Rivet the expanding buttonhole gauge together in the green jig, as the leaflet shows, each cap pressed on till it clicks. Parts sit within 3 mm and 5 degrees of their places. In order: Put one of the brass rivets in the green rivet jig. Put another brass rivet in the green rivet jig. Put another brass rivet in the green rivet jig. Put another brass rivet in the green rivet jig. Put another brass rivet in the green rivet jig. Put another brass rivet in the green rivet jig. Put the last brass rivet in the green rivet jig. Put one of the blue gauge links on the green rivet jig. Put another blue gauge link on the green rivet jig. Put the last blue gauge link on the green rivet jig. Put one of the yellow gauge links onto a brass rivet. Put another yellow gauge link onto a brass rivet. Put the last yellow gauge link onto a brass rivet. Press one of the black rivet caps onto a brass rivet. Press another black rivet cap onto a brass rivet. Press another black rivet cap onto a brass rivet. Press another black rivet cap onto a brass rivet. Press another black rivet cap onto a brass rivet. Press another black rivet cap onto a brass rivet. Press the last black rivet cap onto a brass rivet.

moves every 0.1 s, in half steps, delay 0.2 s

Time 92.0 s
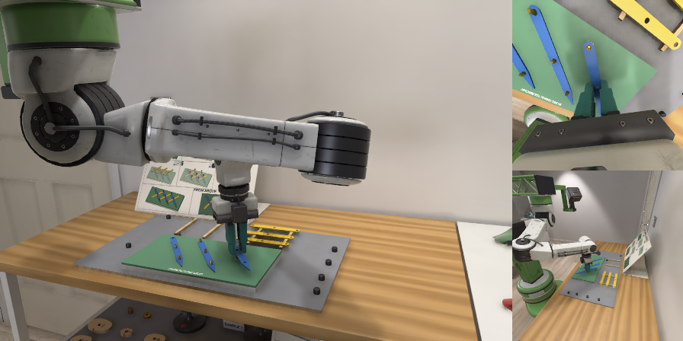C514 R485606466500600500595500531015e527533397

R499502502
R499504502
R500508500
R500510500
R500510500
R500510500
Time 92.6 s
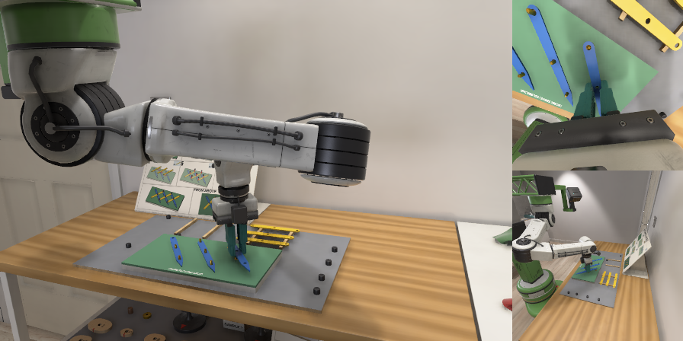C514 R485607467500600500595500531015e527533397

R500510500
R500510500
R500506500
R500504500
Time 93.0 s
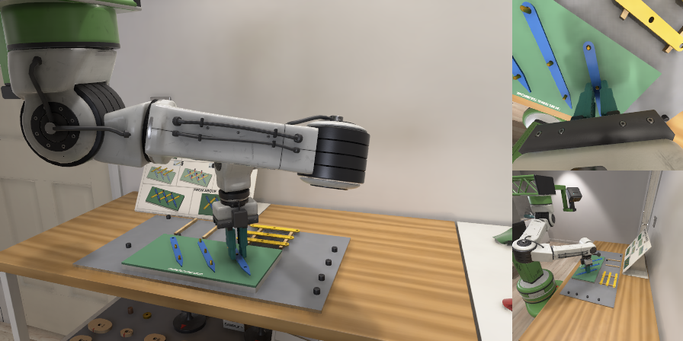C514 R485609467500600500595500531015e527535397

hold
hold
hold
hold
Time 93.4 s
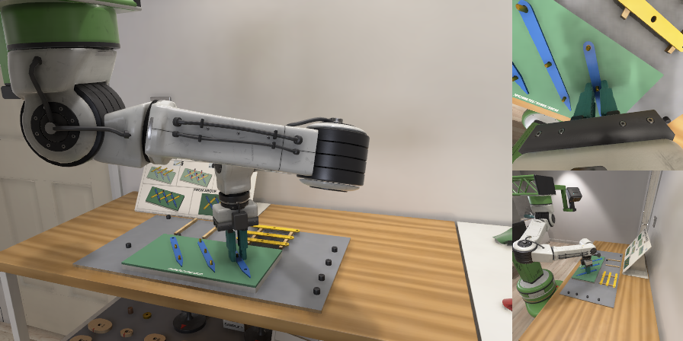C514 R485610467500600500595500531015e527535397

R498500499500500500512
hold
hold
hold
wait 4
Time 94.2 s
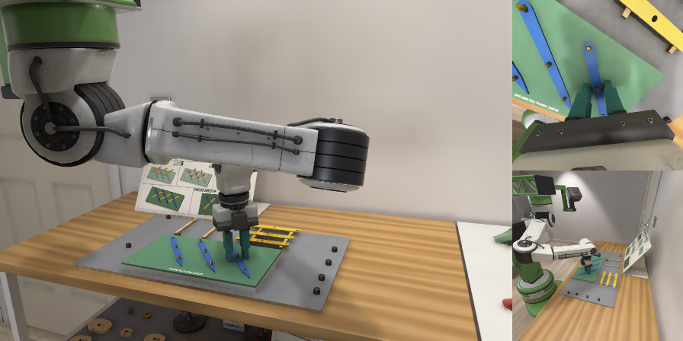C514 R485610467500600500595500531027e527535397

R500492500
R500478500
R505466506500494500500
R510460517500486500500
R518466533500472500500e503480520
R525476547500458500500
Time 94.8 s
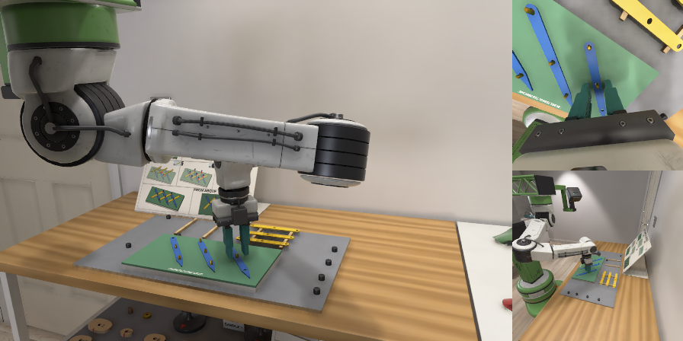C514 R485606467500600500595500533027e527533397

R532486558500448500500
R533492563500446500500
R535500562500446500500
R533504560500446500500
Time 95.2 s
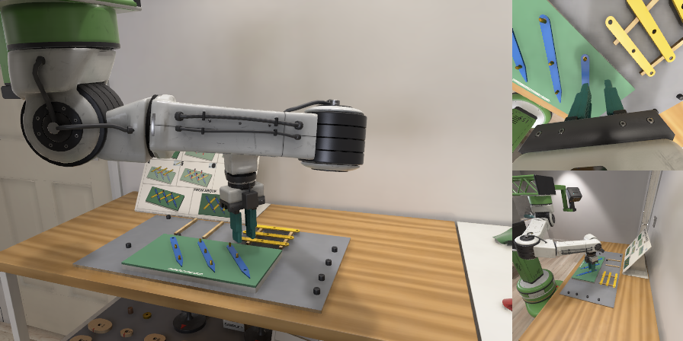C514 R490601476500600500582500557027e527529404

R531510557501448498500
R527516549501454498500
R519520536500464500500
R512524521500476500500
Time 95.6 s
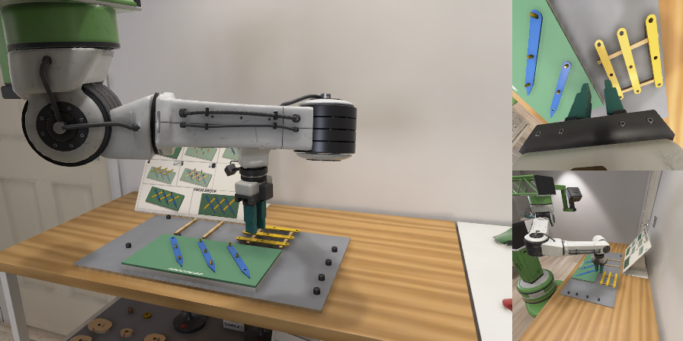C514 R497602489500600500555500584027e526527413

R506522509501486498500
R500514503
hold
R500502500
